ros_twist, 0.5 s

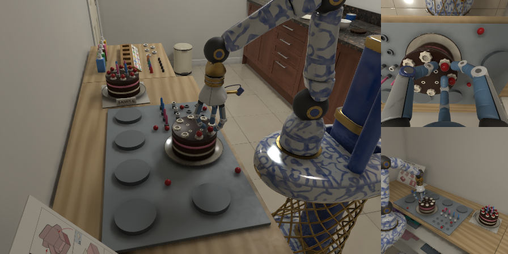R 390 -37 141, 1 -1 -100, 49 87 0, 30, tips 0 -23 146, 20 11 146, -20 11 147. Base. Camera 631 716 645, -19 -82 -55, -98 21 2

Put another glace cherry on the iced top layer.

twist: {linear: {x: -0.039, y: 0.062, z: -0.017}, angular: {x: 0.00, y: 0.00, z: 0.00}}
gripper: {position: 0.032}
thumb: {thumb_x: 0.000, thumb_y: 0.000, thumb_z: 0.000}
index: {index_x: 0.000, index_y: 0.000, index_z: 0.000}
middle: {middle_x: 0.000, middle_y: 0.000, middle_z: 0.000}
cmd_vel: {linear: {x: 0.000, y: 0.000}, angular: {z: 0.000}}
